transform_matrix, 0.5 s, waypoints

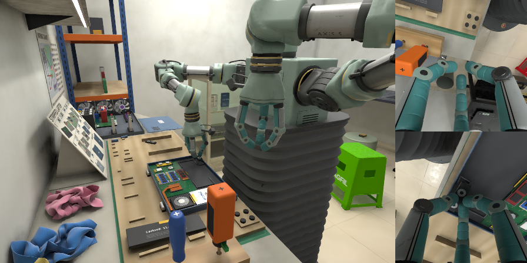R 321 -126 62, -10 1 -99, 99 -2 -10, 6, tips 0 -14 147, 8 7 145, -4 7 145. L 347 293 277, 0 0 -100, -72 -70 0, 16, tips 0 16 147, 14 -8 147, -14 -8 147. Base. Camera 651 671 467, -37 -87 -33, -92 39 0
right matrix: 0.022 0.995 -0.101 0.321 1.000 -0.021 0.011 -0.126 0.009 -0.101 -0.995 0.062; gripper: 0.006; thumb: 0.000 -0.014 0.147; index: 0.008 0.007 0.145; middle: -0.004 0.007 0.145
left matrix: 0.697 -0.717 -0.002 0.347 -0.717 -0.697 0.001 0.293 -0.002 0.001 -1.000 0.277; gripper: 0.016; thumb: 0.000 0.016 0.147; index: 0.014 -0.008 0.147; middle: -0.014 -0.008 0.147
base: 0.000 0.000 0.000

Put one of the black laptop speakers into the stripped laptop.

right matrix: 0.015 0.988 -0.150 0.319 1.000 -0.017 -0.009 -0.126 -0.011 -0.150 -0.989 0.052; gripper: 0.000; thumb: 0.000 -0.001 0.141; index: -0.001 -0.001 0.138; middle: 0.006 -0.003 0.137
left matrix: 0.697 -0.717 -0.002 0.347 -0.717 -0.697 0.002 0.293 -0.003 0.001 -1.000 0.277; index: 0.013 -0.008 0.146; middle: -0.014 -0.008 0.146
